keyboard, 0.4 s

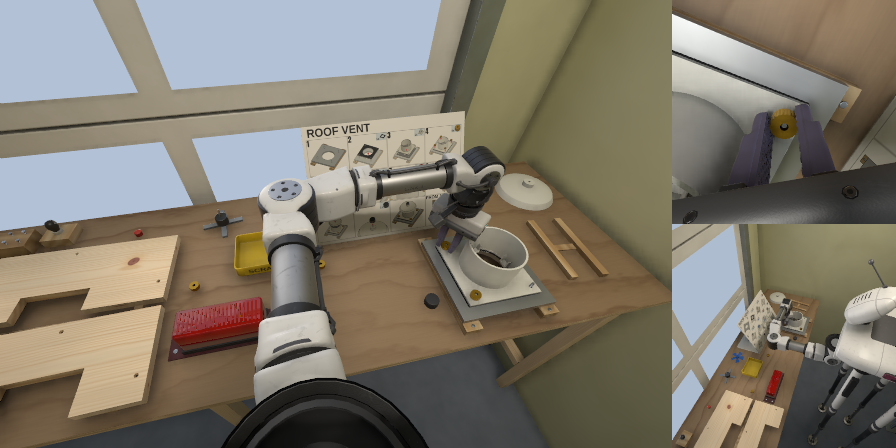R 269 547 446, 0 100 0, -73 0 68, 21. Base. Camera 606, 0 73 68, 100 0 0

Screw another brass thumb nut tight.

> w1 e51 x8
